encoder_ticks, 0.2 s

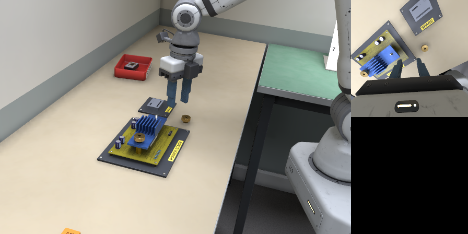R joints 10 14 111 1 55 39, 512 -79 93, 0 1 -100, -76 -64 0, 39. Torso joints 366. Base. Camera 620 831 540, -10 -87 -48, -99 6 9
2163,2207,3308,2054,2679,2497,39,366,0,0,2048

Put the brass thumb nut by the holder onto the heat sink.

2215,2191,3334,2050,2676,2157,39,366,0,0,2048
